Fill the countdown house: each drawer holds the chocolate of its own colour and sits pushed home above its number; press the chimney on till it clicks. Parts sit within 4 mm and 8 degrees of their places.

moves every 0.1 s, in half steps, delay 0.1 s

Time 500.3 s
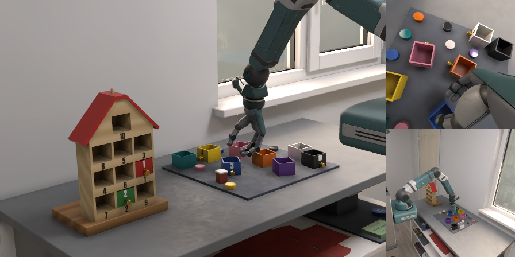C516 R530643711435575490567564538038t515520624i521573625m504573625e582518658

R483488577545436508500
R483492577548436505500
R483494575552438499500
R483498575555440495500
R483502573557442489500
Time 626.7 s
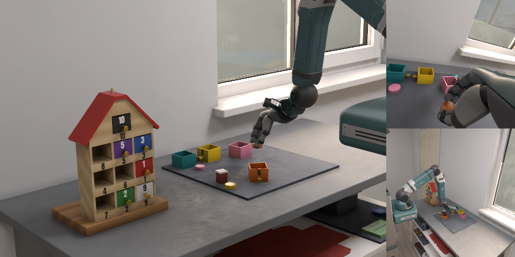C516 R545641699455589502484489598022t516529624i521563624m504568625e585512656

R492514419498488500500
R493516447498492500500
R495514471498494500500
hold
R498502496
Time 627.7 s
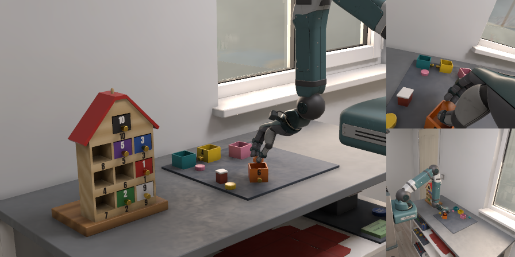C516 R543644683456590498475490596022t514528624i521563624m504568626e580514654

R498512498
R500508500t500503499m500497499
R502504500t500501500m500499500
R500502500t500499500i500501500m500501500
R500502500t500497500i500504500m500503500
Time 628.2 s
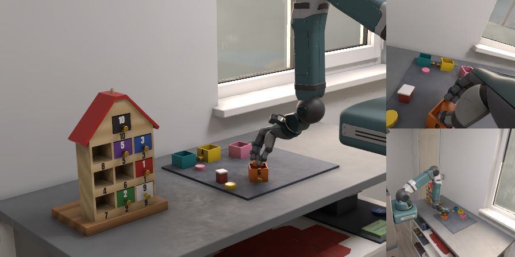C516 R543647683455589497475490596023t514527624i521563624m504568626e579516655

Rt500495500i500506500m500505500
Rt500494500i500507500m500505499
Ri500506501m500503500
Rt501497500m500501500
R502498500t501494500i500507500m500505500
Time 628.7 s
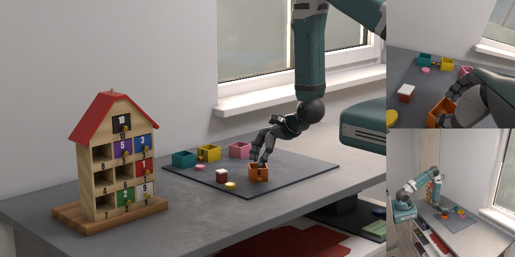C516 R543647683455589497475490596037t514521624i521572625m504574625e579516655

R516496504500504500500t501488500i500512500m500511500
R527496507500506500500
R529496507500506500500
R522496506500504500500
R512498503
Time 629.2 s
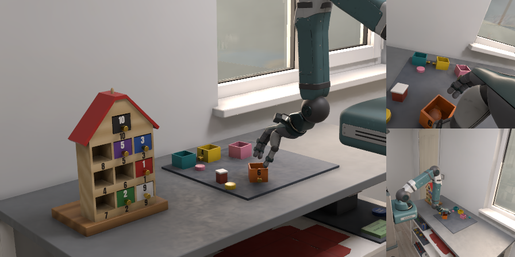C516 R548646684455589499479490597059t515510624i521584625m504584626e582515656

R506498503500502500500
hold
R500500500
hold
hold
R489500511
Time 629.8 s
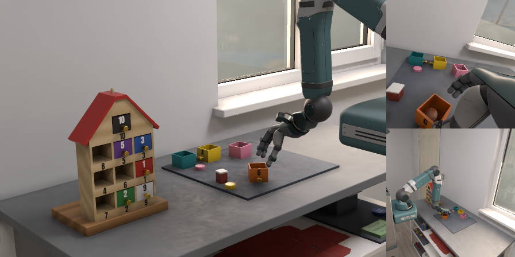C516 R549646685455589499480490597060t515509624i521584625m504584626e583515656

R478500522500498500500
R467504529
R465510535
R473524528
R487536515
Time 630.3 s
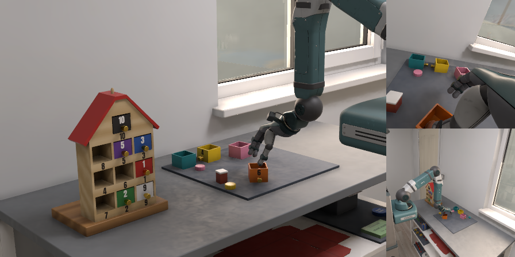C516 R542648691455589499479491597060t515509624i521584625m504584626e581518657

R495532506
R498520502502500500500
R500508500
R502504500
hold
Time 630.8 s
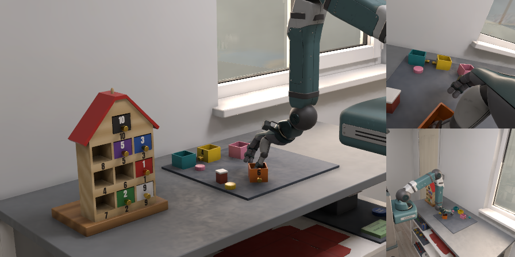C516 R540653692455589499478490597060t516509624i521584625m504584626e579523659

hold
R506502505
R509502507500502500500t498500501
R511502507500504500500
R509500507
Rt497501500
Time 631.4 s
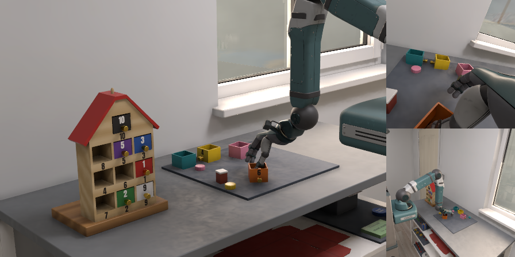C516 R542653694455589500480490598060t517509625i521584625m504584626e580523660

R502500502t497501500
R500490498
R501478494
R503466486500498500500t500500499
R510460475t501500500
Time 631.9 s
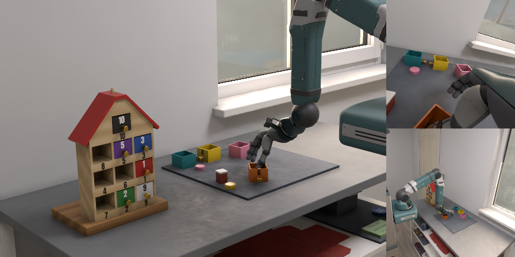C516 R542650693455589500480490597060t514510625i521584625m504584626e581519658

R518472462500496500500
R523492452
R518502460
R510502475500498500500
R503502486
